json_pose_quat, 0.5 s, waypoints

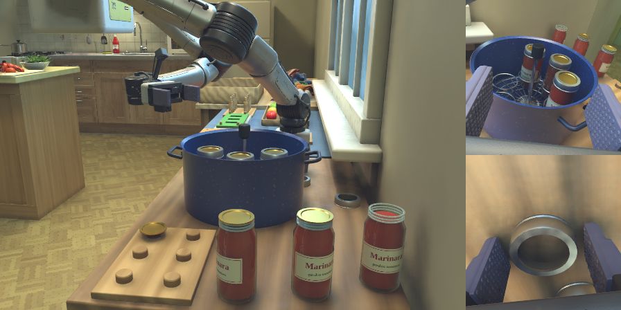R 549 -41 17, 0 0 -100, 98 -19 0, 70. L 259 -134 229, 75 -66 0, -66 -75 0, 86. Base. Camera 401 -1168 378, -1 96 -28, 100 1 0
{"right": {"position": [0.549, -0.041, 0.017], "rotation": [0.003, 0.771, 0.636, 0.000], "gripper": 0.070}, "left": {"position": [0.259, -0.134, 0.229], "rotation": [0.251, 0.663, -0.249, 0.660], "gripper": 0.086}, "base": [0.000, 0.000, 0.000]}

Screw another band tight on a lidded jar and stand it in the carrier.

{"right": {"position": [0.549, -0.041, 0.015], "gripper": 0.027}, "left": {"position": [0.260, -0.134, 0.230]}}
